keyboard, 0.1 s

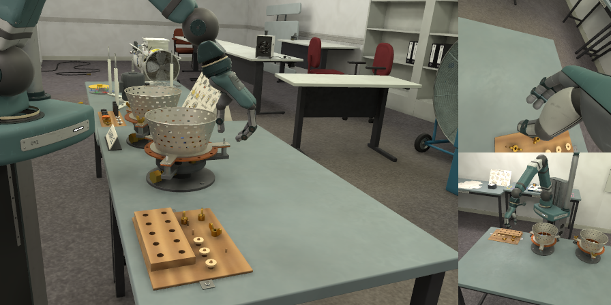R 17 255 898, -17 97 20, 92 23 -31, 30, tips 15 24 125, 24 69 125, 7 70 125. Base. Camera 459, 2 32 95, 100 -5 0

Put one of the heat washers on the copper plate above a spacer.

B -28 0 -0.7
